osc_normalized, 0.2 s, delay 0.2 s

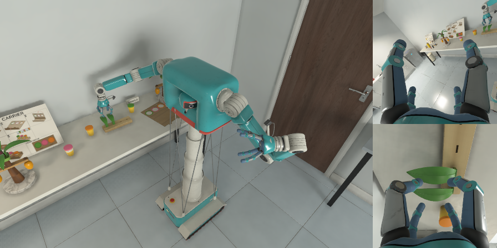R 358 -645 116, 0 -1 -100, 74 67 -1, 65, tips 0 -39 123, 40 0 123, 0 39 123, -39 0 123. L 188 468 522, 72 -69 -14, -66 -73 21, 126, tips 0 73 123, 73 0 123, 0 -73 123, -73 0 123. Base. Camera 786 813 1163, -50 -58 -64, -77 64 2

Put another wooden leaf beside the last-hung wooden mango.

[-0.020, 0.002, -0.028, 0.000, 0.000, 0.000, -0.03, 0.000, 0.000, 0.000, 0.000, 0.000, 0.000, 0.000, 0.000, 0.000, 0.000, 0.000, 0.000, 0.000, 0.000, 0.000, 0.000, 0.000, 0.000, -1.00, 0.000, 0.000, 0.000, 0.000, 0.000, 0.000, 0.000, 0.000, 0.000, 0.000, 0.000, 0.000, 0.000, 0.000, 0.000]
